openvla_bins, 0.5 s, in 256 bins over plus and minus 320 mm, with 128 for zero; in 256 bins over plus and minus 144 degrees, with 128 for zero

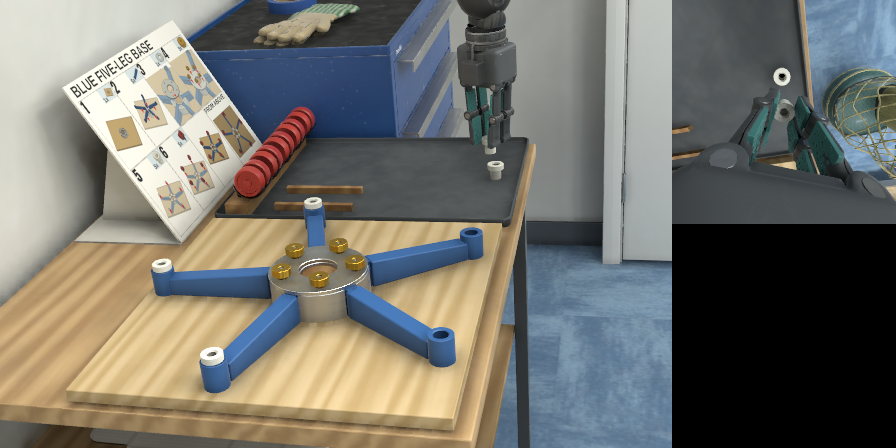R 251 -151 1594, 11 90 43, 73 22 -64, 22. Base. Camera 657, -10 -90 -42

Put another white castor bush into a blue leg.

113 145 76 127 123 126 0 128 128 128
